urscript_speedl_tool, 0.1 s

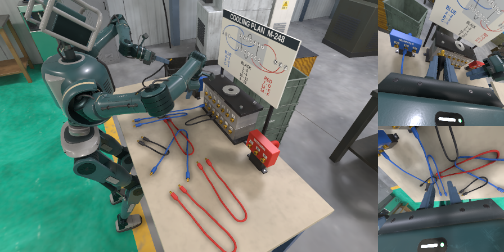R -5 558 861, -20 94 29, 21 33 -92, 31. L -115 479 1040, 91 40 15, 28 -30 -91, 16. Base. Camera 808, 0 67 75, 100 -1 0

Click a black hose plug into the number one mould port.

speedl(in_tool([-0.023, -0.085, 0.067, 0.14, -0.17, -0.06]), a=5) # right
rq_move(183) # right
speedl(in_tool([-0.073, 0.095, -0.009, 0.48, 0.28, -0.65]), a=5) # left
rq_move(254) # left
set_base([0.000, 0.000, 0.00])
